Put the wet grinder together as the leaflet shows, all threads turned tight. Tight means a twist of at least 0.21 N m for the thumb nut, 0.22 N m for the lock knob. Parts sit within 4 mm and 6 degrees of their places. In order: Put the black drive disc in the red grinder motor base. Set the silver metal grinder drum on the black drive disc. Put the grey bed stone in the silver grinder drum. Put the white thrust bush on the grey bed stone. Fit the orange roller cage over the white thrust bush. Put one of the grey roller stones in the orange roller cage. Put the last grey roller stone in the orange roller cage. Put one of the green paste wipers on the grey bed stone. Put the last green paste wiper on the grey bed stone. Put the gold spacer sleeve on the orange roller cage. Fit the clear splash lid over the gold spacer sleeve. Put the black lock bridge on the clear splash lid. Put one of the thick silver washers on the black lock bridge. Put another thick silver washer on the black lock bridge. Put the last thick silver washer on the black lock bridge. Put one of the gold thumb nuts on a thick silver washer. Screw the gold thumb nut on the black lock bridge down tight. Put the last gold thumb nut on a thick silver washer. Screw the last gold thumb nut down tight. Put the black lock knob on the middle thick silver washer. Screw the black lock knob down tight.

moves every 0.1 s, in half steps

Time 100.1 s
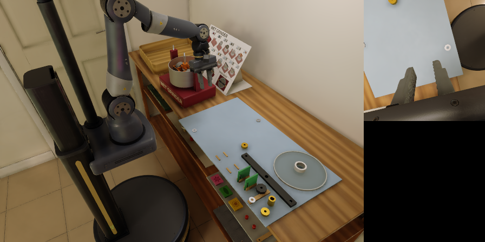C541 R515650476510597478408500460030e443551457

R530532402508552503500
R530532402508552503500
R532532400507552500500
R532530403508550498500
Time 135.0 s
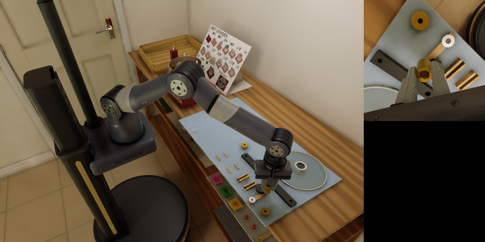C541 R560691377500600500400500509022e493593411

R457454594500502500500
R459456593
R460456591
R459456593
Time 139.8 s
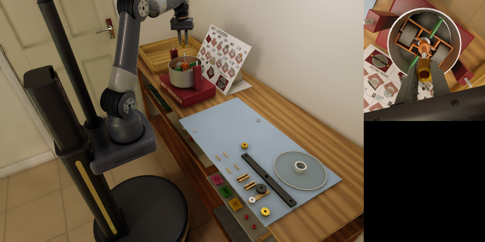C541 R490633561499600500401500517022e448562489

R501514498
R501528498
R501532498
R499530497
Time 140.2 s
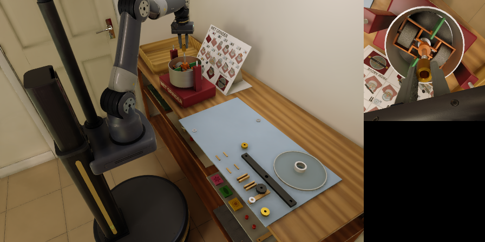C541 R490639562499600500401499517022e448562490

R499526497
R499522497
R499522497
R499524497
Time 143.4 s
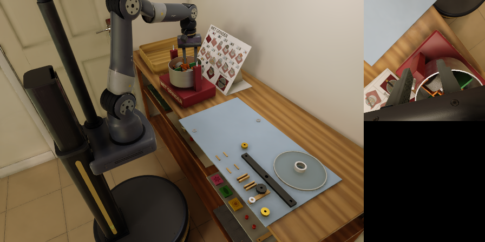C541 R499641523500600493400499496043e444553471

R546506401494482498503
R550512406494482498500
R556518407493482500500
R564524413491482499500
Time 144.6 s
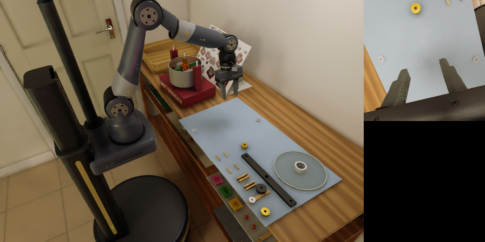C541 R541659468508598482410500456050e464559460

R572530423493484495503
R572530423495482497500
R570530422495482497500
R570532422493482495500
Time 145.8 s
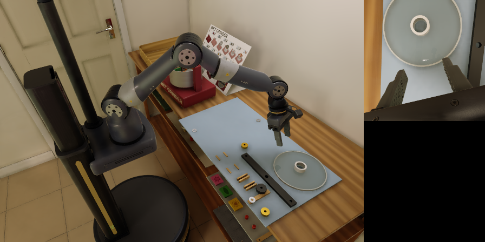C541 R588680418524595479434500425059e497586440

R570528426495482494503
R563526432496484495500
R554526442498486496500
R534526465498490496500
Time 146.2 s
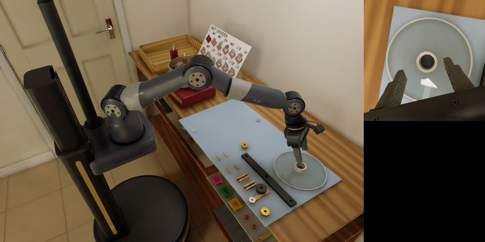C541 R601686404529593479443500418062e505602432

R516524484
R505512493
R498504499499500497500
hold
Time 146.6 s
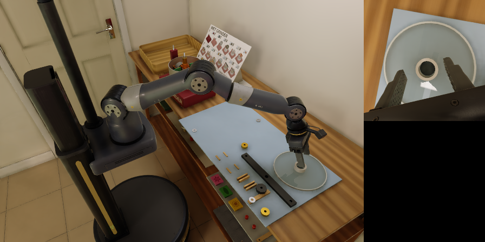C541 R603689403531593479444500417062e506606430

R499496502
hold
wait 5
R497498501
R496498502
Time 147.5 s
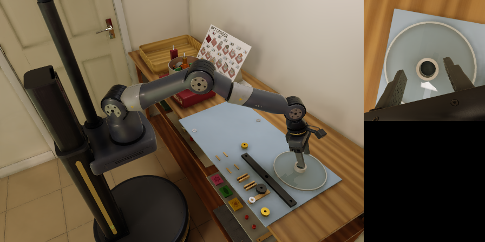C541 R603689403531593479444500417062e506606431

hold
hold
R497498501
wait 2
R497508501
R497518501
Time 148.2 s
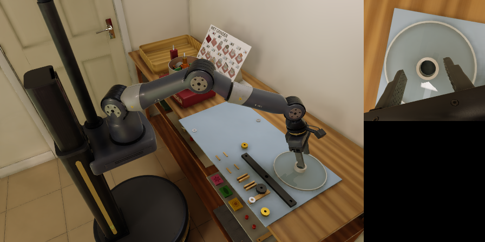C541 R603690403531593479444500417062e506606431

R497532501
R497538501
R497536501
R497528501
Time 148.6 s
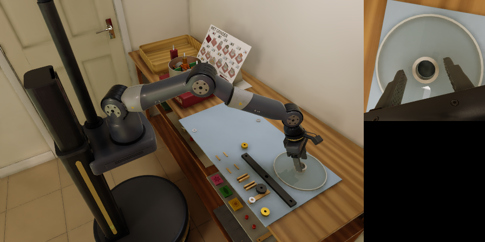C541 R602698403531593479444500417062e508610430

R500520500
R497516501
R497508501
hold
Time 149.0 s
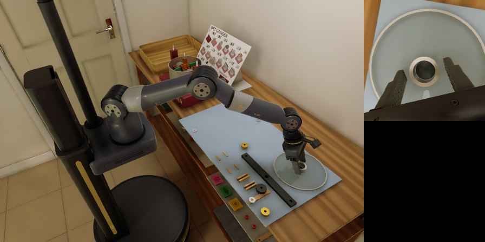C541 R602702403531593479444500417062e508612430

hold
R498496499500500500460
R498496499500500500460
R497498501500500500460
R497498501500500500460
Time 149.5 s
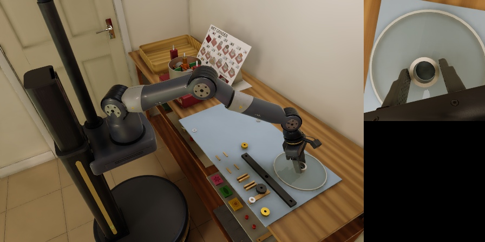C541 R602701403531593479444500417044e508612430

R499498502500500500460
R499498502500500500490
R497498501500500500490
R497498501500500500490
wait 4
R498484499
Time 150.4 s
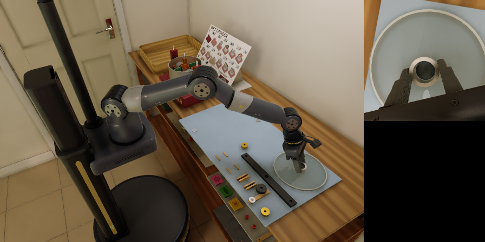C541 R602701403531593479444500417043e508612430

R495468504
R484452520
R466448542
R451448561
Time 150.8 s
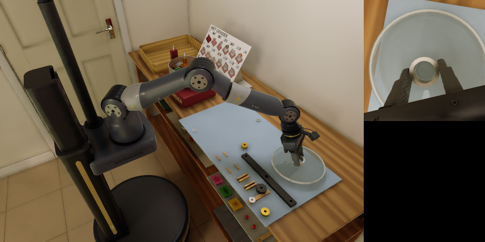C541 R599693408531593479443500417043e505602433

R442452572500498500500
R437454578
R437454578
R439456579
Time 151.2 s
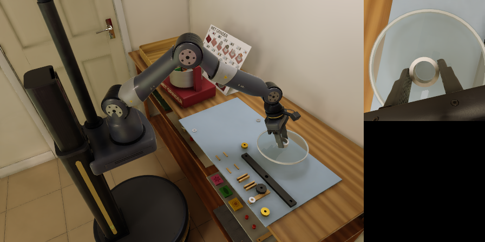C541 R586683424531593479444500417043e496584442

R439454579500498500500
R438456576
R438454576
R440456578502498501500
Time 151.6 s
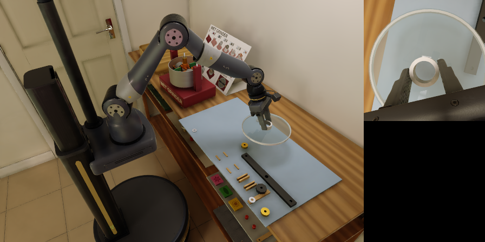C541 R572674441532593479445500417043e484571450

R440454578
R439456575
R438456576
R440456578500498500500
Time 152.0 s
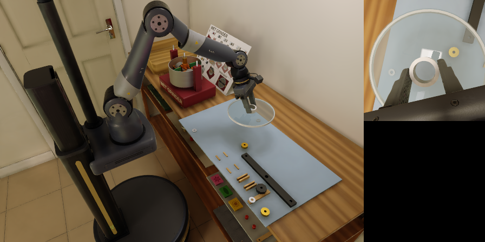C541 R559664458532593480446500416043e472562457

R440454578
R440454578
R439456575
R438456576502498501500
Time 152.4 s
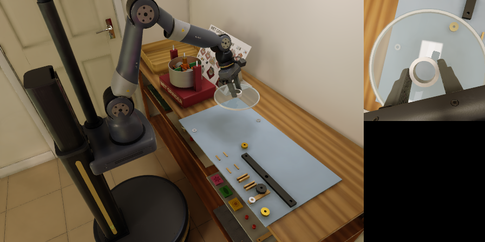C541 R546655475532593480446500416043e459557461

R440454578
R441456576
R440456578499498502500
R441458576
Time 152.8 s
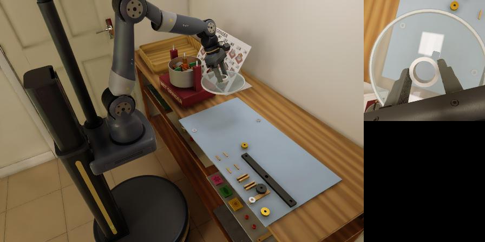C541 R532645492532593480448500415043e449553464

R442458579
R442460579
R441464583502498501500
R444470585
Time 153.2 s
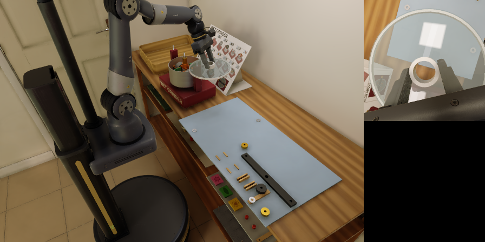C541 R519637509532593480448500414043e443552467

R445472588500498500500
R445478588
R445482591
R448486590502498501500
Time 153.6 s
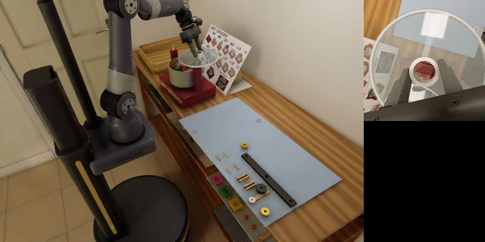C541 R507632529532593480449499414043e442554474

R451492590
R451496593
R453498594501498498500
R457498584
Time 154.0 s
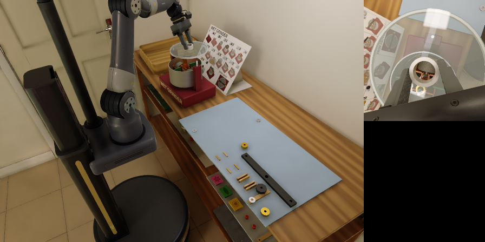C541 R496631550532593481450500413043e442559486

R463500572
R476510546
R488518521
R497514505502498501500
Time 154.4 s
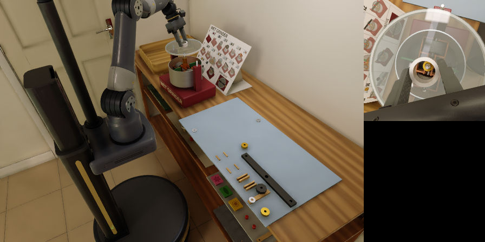C541 R491633561533593481450500413043e442563495

hold
R499498497
hold
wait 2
R501498496
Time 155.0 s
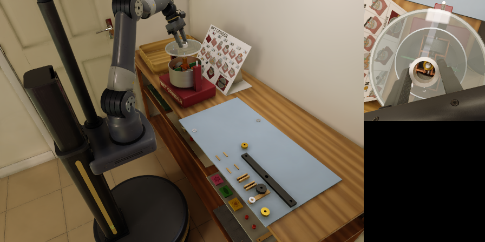C541 R490634562532593482451500413043e442563495

R502498494
hold
hold
hold
R499510497
